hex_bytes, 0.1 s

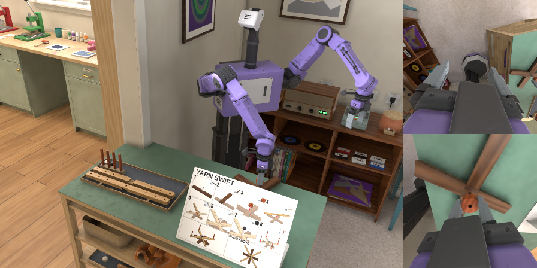R 310 991 1309, 0 100 0, -20 0 -98, 38. L 780 773 1504, 0 100 0, -78 0 -63, 94. Base. Camera 1075, 2 50 87, 100 -3 0

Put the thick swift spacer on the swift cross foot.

81580D80A800800800B2C800800800800800800000800800800
